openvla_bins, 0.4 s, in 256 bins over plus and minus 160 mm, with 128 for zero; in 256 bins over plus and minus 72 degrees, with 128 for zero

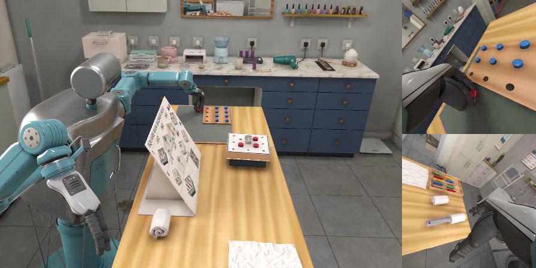R -235 208 741, -1 90 44, 71 32 -63, 96, tips 15 -12 123, 21 106 124, 4 106 125. L -15 -137 1931, -2 90 44, -50 38 -78, 17, tips 15 -30 124, 24 -61 126, 7 -61 125. Base. Camera 1588, 1 -90 -44

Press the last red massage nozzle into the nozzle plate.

128 128 128 128 128 128 255 128 128 128 128 128 128 128 128 128 131 102 109 128 130 129 5 128 128 128 128 129 128 128 128 128 128 128 128
